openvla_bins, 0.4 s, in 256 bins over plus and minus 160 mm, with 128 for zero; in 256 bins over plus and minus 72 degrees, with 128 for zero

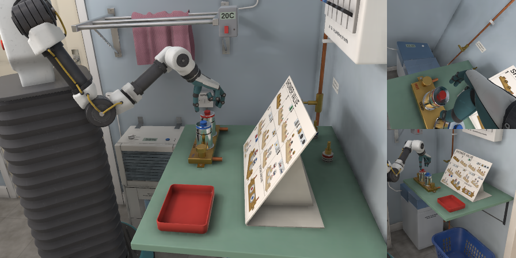R 53 -84 1223, 6 90 43, 91 -23 34, 71, tips 15 4 124, 24 90 126, 6 90 125, -10 40 66, -22 39 59. Base. Camera 592, -7 -90 -43

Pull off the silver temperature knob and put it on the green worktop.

126 126 133 128 128 128 190 128 128 128 128 128 128 128 128 128 128 128 128 128 128 128 128 128 128
